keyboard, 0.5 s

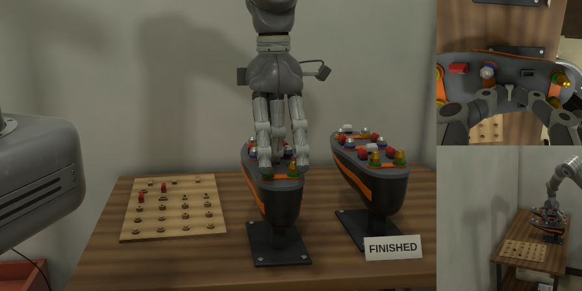R 94 251 762, 0 100 -7, 3 -7 -100, 7, tips 0 -16 176, 30 106 170, 0 14 178, -30 105 171. Base. Camera 427, -1 30 95, 100 3 0

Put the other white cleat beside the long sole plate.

> z5 thumb 0 -7 1 middle 0 10 3
